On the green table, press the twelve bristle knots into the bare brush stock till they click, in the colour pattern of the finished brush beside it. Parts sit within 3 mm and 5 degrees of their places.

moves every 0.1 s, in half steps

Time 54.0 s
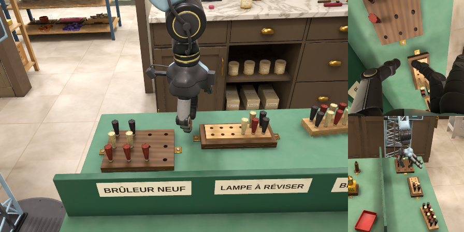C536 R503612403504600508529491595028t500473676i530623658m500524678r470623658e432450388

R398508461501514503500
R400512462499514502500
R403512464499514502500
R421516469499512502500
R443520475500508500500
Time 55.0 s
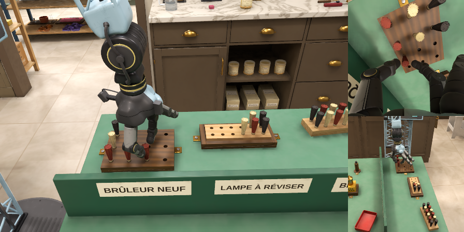C536 R475623392504600508541491591028t500473676i530623658m500524678r470623658e428447381

hold
hold
hold
Rt500503500m500497500
Rt500506500m500494500
hold
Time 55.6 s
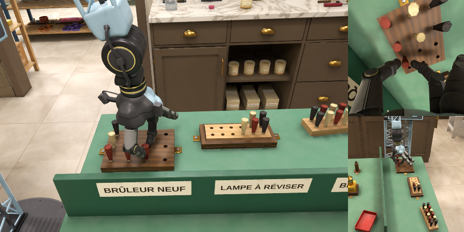C536 R475624392504600508541491591023t500475676i530623658m500522678r470623658e429448381

Rt500503500m500498500
Rt500504499i500499500m500494498r500499500
Rt500504499i500497502r500497502
R500496500i500496503r500496503
R500482500i500499501r500499501
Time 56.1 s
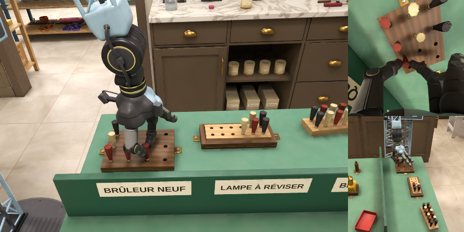C536 R475624392504600508541491591015t500479676i530615665m500518678r470615665e429448381

R503464502500502500500i500501499r500501499
R525458509500504500500
R548460520500508500500
R574468532500510500500i500498502r500498502
R588472539500512500500i500496503r500496503
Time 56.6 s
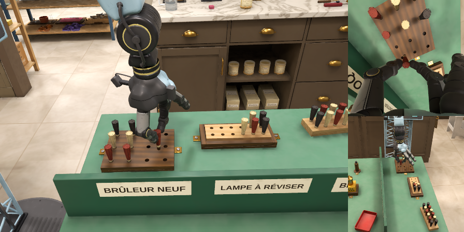C536 R483615395505600507546491589015t500480676i530617664m500518678r470617664e426444385

R596478541498514499500e526518551
R599482540498514499500t500503499i500499500r500499500e530522553
R600484543499514497500i500499500r500499500e531526550
R598486542499514497500i500498501r500498501
R598488542499514497500
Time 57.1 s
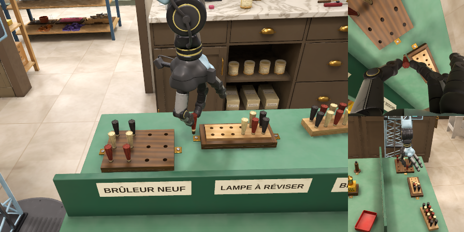C536 R510610407506600506557492582015t500480676i530612667m500518678r470612667e433449397

R597490543499514497500
R600490543499514497500
R598490542499514497500
R600494543499512497500
R595496542499512497500
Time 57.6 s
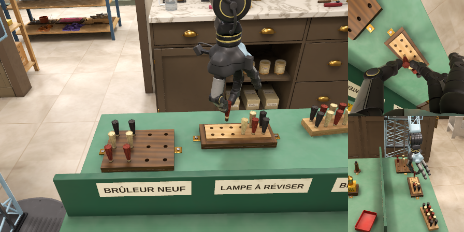C536 R535608418507600505566492575015t500480676i530611667m500518678r470611667e442461407

R580500534499510497500
R558504524499508497500
R530510512
R511516504501502498500
R501514498
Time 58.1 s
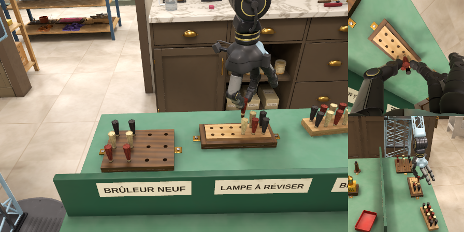C536 R545610422508600504570491571015t500480676i530611667m500518678r470611667e447471412

R499510497
hold
hold
hold
hold
R498520499
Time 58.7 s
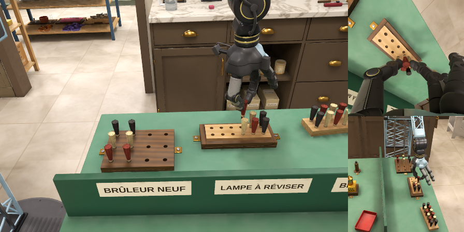C536 R545611422508600504570491571015t500480676i530611667m500518678r470611667e448471411

R497540498
R498546496
R501532498
R500520500
R499518502
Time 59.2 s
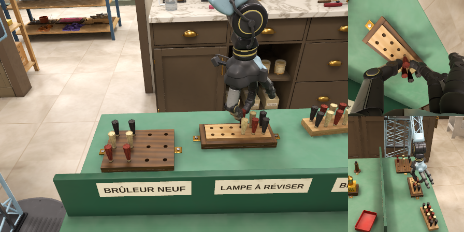C536 R544620422508600504570491571015t500480676i530611667m500518678r470611667e450476411

R500510500
hold
hold
hold
hold
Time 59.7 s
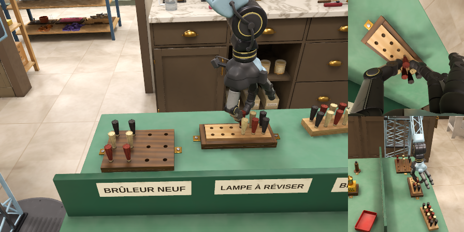C536 R545621422508600504570491571015t500480676i530611667m500518678r470611667e450477411

Rt500502499m500498499
R500502500t500499500m500499500
Rm500501500
Rt500499500
Rt500499500m500501500
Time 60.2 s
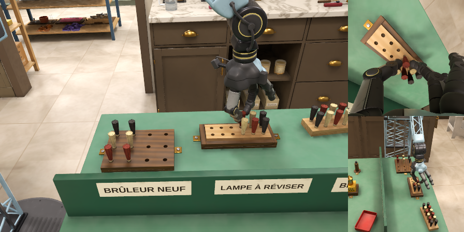C536 R545621422508600504570491571018t500478676i530611667m500519678r470611667e451477411

Rt500498500m500502500
Rt500495500m500505500
Ri500504497m500504500r500504497
Ri500509494m500503500r500509494
Ri500510492r500510492
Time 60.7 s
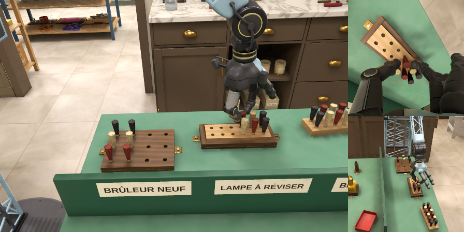C536 R545621422508600504570491571027t500474676i530618663m500523678r470618663e451477411

R500486500i500508493r500508493
R501464503i500504496r500504496
R510454510502500501500i500503497r500503497
R526466524502500504500i500506494r500506494
R532490525504500505500
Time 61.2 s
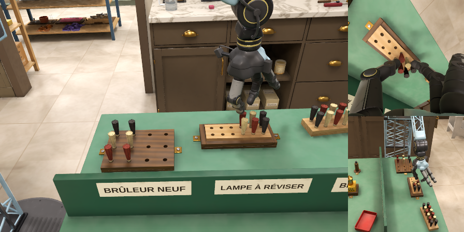C536 R548614425507600505570491571027t500473676i530618663m500524678r470618663e450475412

R524506518502500504500i500507494r500507494
R507512504
R498516499i500503497r500503497
R495524497i500503497r500503497
R494534494i500503497r500503497
